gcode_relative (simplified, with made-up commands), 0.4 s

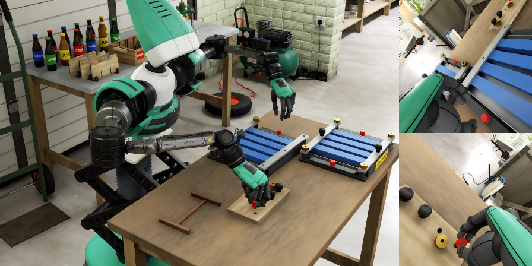R 571 -243 56, 0 0 -100, 100 0 0, 9, tips 15 35 123, 24 58 125, 7 60 125, -10 40 61, -21 40 55. L 473 282 105, 6 -3 -100, -79 61 -7, 34, tips 15 -22 124, 24 -71 125, 6 -71 125, -10 -40 66, -22 -39 60. Base. Camera 995 -1469 940, -40 80 -45, 90 44 0

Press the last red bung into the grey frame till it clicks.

T1 G91 G1 X-43.5 Y67.4 Z19.5 A0.1 B-0.6 C-2.3 S0.0
T1 M100 (ring) 0.1 0.9 -2.7
T1 M100 (little) -0.8 0.6 -2.7
T2 G91 G1 X0.0 Y0.0 Z0.0 A0.0 B0.0 C0.0 S33.7
